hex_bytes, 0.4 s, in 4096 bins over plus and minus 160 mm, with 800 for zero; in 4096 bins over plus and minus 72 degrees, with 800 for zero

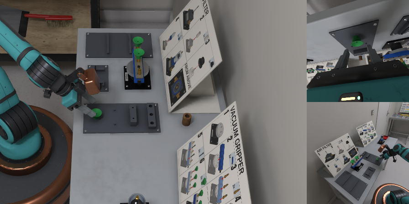R -124 1307 1151, 66 75 5, -7 0 100, 54. Camera 1370, 5 74 67, 100 -7 0

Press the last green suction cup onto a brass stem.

85D80892180080080081E
